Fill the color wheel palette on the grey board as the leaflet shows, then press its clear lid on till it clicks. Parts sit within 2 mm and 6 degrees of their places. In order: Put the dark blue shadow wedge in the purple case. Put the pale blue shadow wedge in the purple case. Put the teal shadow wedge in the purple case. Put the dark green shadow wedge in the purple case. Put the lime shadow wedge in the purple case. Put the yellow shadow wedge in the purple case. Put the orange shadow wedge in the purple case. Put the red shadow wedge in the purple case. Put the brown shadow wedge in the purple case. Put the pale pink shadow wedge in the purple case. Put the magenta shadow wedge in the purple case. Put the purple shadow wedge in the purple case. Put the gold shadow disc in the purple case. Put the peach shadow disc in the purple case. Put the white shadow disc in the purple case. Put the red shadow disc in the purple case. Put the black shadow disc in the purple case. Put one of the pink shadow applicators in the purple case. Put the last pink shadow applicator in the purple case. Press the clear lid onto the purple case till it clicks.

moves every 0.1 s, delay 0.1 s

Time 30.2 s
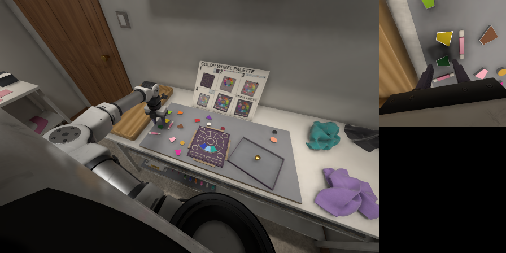C549 R457643378501600500596499473047e432569292

R501512500
R500511500
R500508500
R500505500
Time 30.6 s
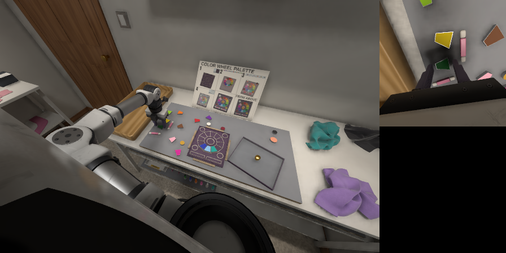C549 R457648378500600500596500472047e432571292

R500503500
hold
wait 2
R500500500500500500480
hold
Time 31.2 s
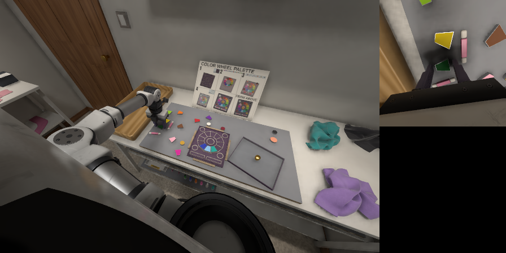C549 R457648378500600501596500472047e431571292

hold
hold
hold
hold
R500497500500500500494
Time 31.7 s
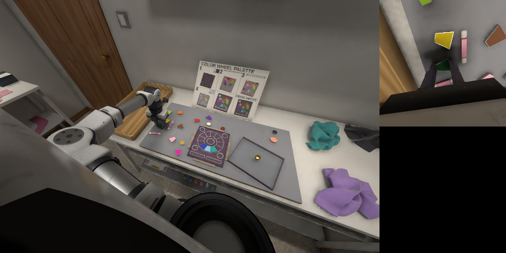C549 R457648378500600501596500472032e432571292

R500491500
R505484498
R512479494500502500500
R524478489500505500500
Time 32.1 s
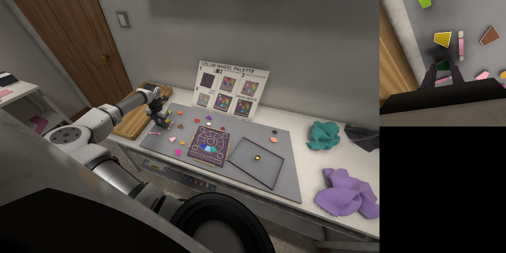C549 R459644377500600501596500471032e432569292

R537481483499508500500
R548485478499510500500
R556490475499512500500
R559493473500513499500
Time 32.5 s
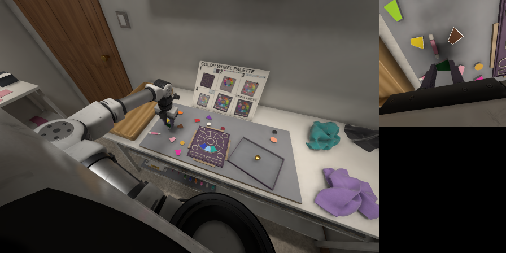C549 R475636370499600500592501460032e432563291

R560497472500513499500
R560499472499513499500e510498515
R561499473499513500500e514500521
R561500473500512500500
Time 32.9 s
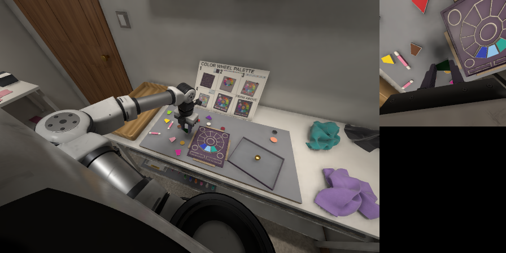C549 R503635357500600500581500441032e437560297

R560502473500512500500
R557505473499512499500
R553510475499512499500
R545513479500510499500
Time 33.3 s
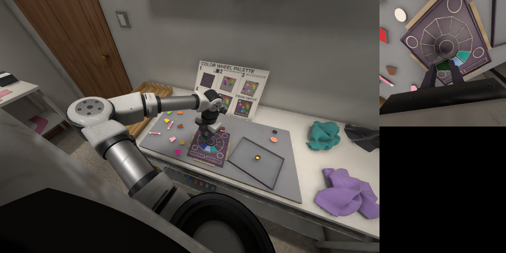C549 R527637346500600500570500428032e446560309

R535514484500507499500
R523511490500505500500
R513507495
R506504497
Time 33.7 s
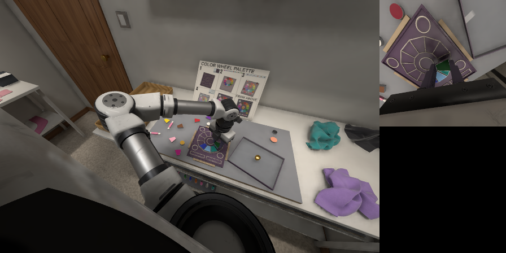C549 R538641341500600500564500423032e453562316

hold
hold
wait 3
R500503500
R500507501
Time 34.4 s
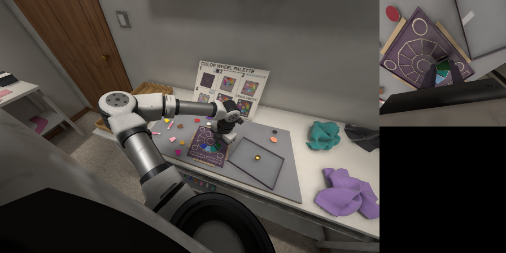C549 R538642341500600500564500423032e454562317

R500509501
R499509500
R499507500
R499504500
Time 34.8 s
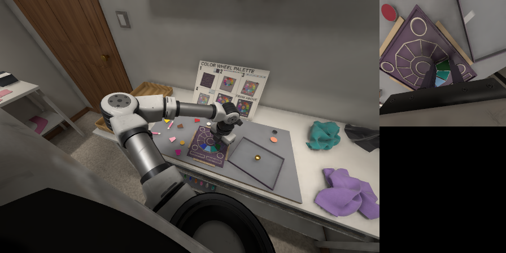C549 R538646341500600500564500423032e454564317

R500502500
hold
hold
R500501500499500500510
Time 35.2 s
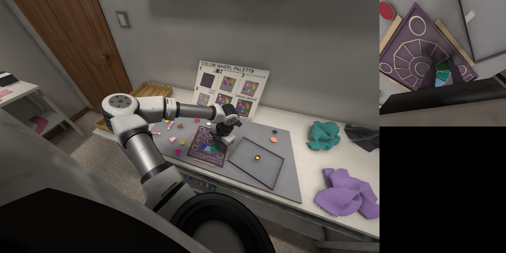C549 R538646341500600500564500423032e454564317

R500501500499500500508
hold
hold
hold
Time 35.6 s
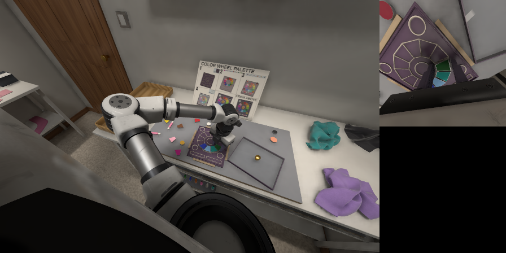C549 R538647341500600499564499423041e454565317

hold
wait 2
R500494500500500500507
R499487501500499500500
R494481506501494500500
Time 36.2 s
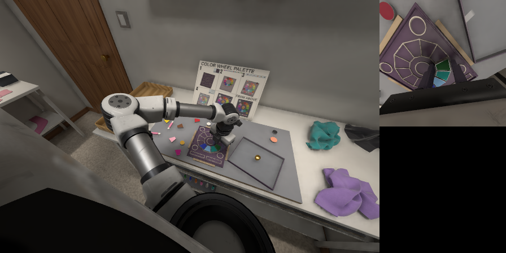C549 R533642337500600499563499422040e448561315

R487480513500488500500
R476481523500479500500
R467485531500471500500
R460490538500465500500
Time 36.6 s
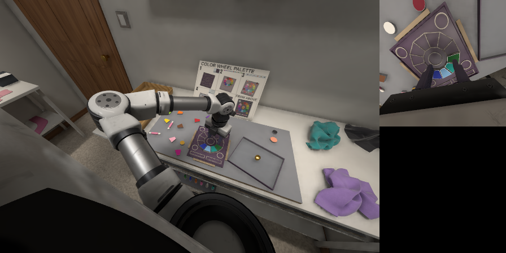C549 R529636350500600500583500444047e449559311

R456495542500461500500
R454498543500459500500
R453498544500459500500
R454499544500459500500e496505498
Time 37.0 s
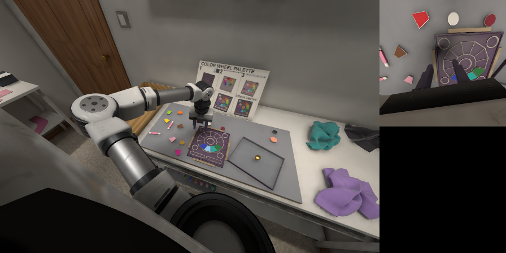C549 R513635365501600499600499492047e445558308

R454500544501459501500
R454501543501459501500
R454501543500459501500
R455502544500459500500
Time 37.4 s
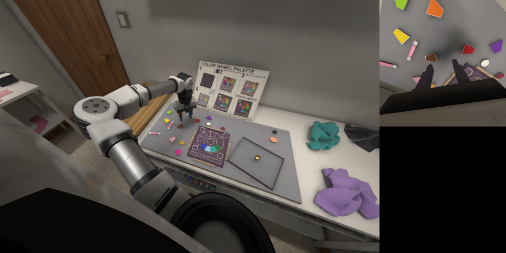C549 R493635383500600499587500549047e445560308

R455504544501460501500
R458508541501463501500
R462512537501466501500
R470515529501473500500
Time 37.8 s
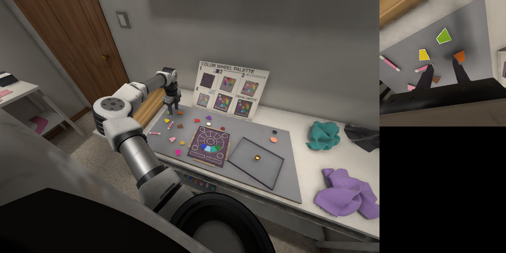C549 R473638403500600499542500591047e452566316

R479515521501480500500
R488511513501488501500
R494506507500494501500
R497502503
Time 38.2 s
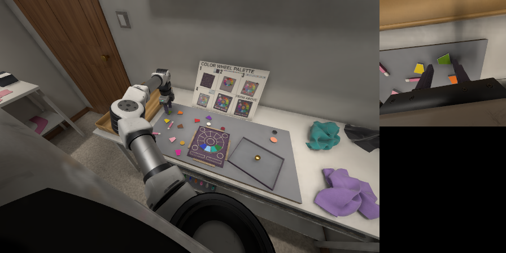C549 R467642409500600500522500597047e455570319

hold
hold
hold
hold
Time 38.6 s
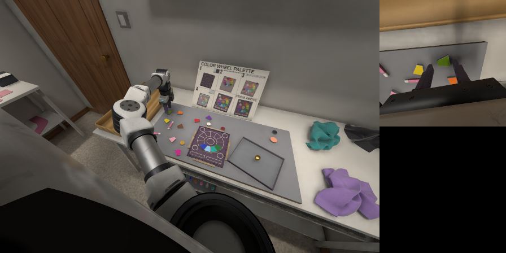C549 R466643409500600500522500598047e456571320

R501505501
R501509502
R501512501
R500510501
R500508501
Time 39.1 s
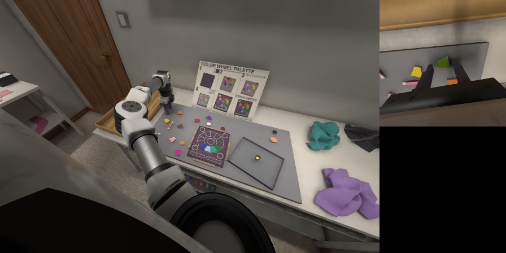C549 R466646409500600500522500598047e457573321

R500505501
R500503500
hold
R500501499
